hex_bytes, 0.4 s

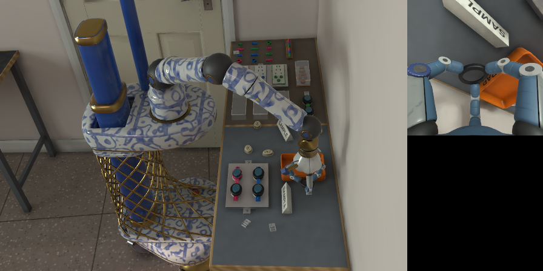R 215 1232 1091, 0 100 0, 0 0 100, 41, tips 0 -30 132, 24 13 132, -24 14 133. Base. Camera 2035, -7 67 74, 99 11 0

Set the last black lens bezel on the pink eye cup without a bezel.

BB794C73680480AB9BD17800800800800800800800800800800800800
